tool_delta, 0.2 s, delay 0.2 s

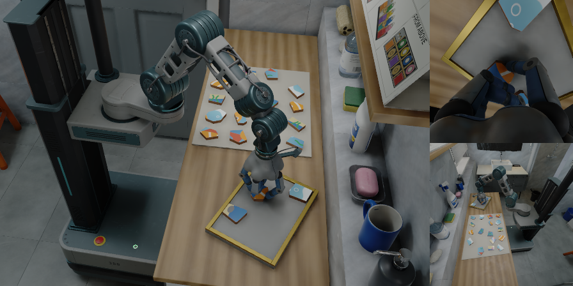R 149 1008 815, 0 100 0, -48 0 -88, 0, tips 0 22 127, 27 0 159, 0 -18 95, -26 0 159. Base. Camera 1047, 1 71 71, 100 -2 0

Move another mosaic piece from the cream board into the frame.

R500500502t500506494i487500495m500495500r512500495 B500500500
